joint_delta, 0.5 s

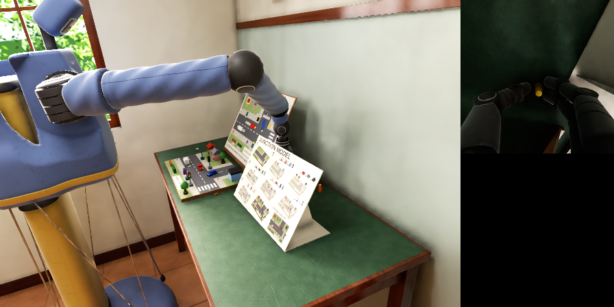R joints 97 30 -125 83 -59 9 -52, 864 -250 23, 0 0 -100, -96 -28 0, 23, tips 0 -24 176, 15 22 178, -15 22 178. Torso joints 769. Base. Camera 198 -1272 702, 34 85 -39, 91 -41 -10

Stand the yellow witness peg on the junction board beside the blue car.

R500500500500500500500485t500507500i500493500m500491500 B500500500
